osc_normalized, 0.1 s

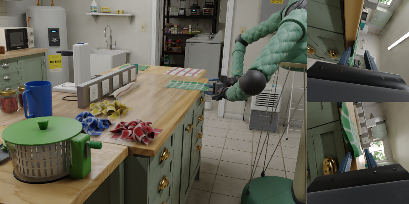R 571 -91 925, 85 52 -3, 3 1 100, 40. L 572 77 924, 84 -54 -3, 2 -1 100, 40. Base. Camera 304 2047 1400, 29 -91 -28, -95 -31 2

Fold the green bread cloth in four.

[0.008, 0.000, -0.001, -0.019, 0.011, -0.001, 0.36, 0.006, -0.002, 0.002, 0.004, 0.010, 0.000, 0.37, 0.000, 0.000, 0.000]
